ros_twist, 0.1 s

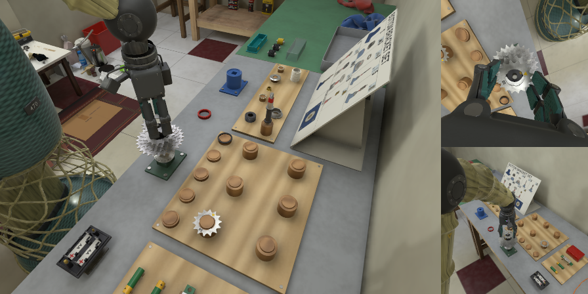R 622 -100 147, -1 1 -100, -51 86 1, 64. Camera 838 -535 546, -10 68 -73, 99 14 -1

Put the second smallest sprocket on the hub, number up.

twist: {linear: {x: -0.006, y: 0.007, z: -0.046}, angular: {x: 0.00, y: 0.00, z: 0.00}}
gripper: {position: 0.052}
